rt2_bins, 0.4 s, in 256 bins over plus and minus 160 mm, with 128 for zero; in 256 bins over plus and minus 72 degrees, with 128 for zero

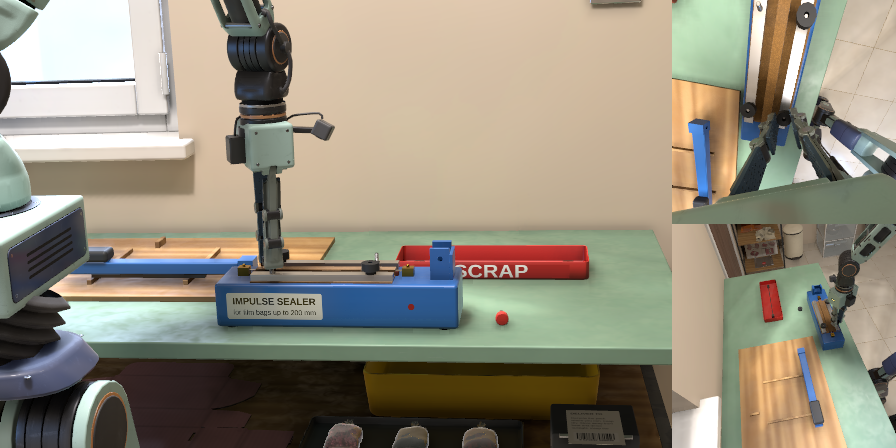R 357 -261 109, 0 1 -100, -90 -44 0, 22. Base. Camera -1110 -613 504, 96 17 -23, 16 -99 -5

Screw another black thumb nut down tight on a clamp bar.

0 128 128 124 128 128 128 230 128 128 128
